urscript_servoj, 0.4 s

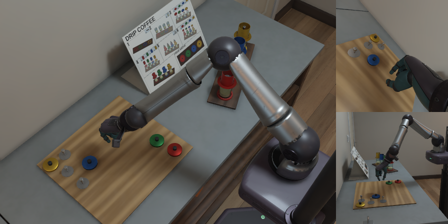R joints -2 58 37 87 -92 29 78, 622 270 973, 0 -1 -100, 96 27 0, 8, tips 16 30 124, 15 63 126, 6 44 74, -10 40 66, -21 39 59. Torso joints 804. Base. Camera -35 720 2180, 39 -46 -80, -76 -65 0
servoj([-0.0293, 1.0089, 0.6503, 1.5125, -1.6078, 0.5058, 1.3622])
rq_move(234)
set_thumb([0.016, 0.030, 0.124])
set_index([0.015, 0.063, 0.126])
set_middle([0.006, 0.044, 0.074])
set_ring([-0.010, 0.040, 0.066])
set_little([-0.021, 0.039, 0.059])
set_torso([0.804])
set_base([0.000, 0.000, 0.0000])

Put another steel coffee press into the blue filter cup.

servoj([-0.2268, 1.1905, 0.7106, 1.2247, -1.5204, 0.5742, 1.1572])
rq_move(235)
set_thumb([0.015, 0.030, 0.124])
set_little([-0.021, 0.040, 0.059])
set_base([0.000, 0.000, 0.0001])
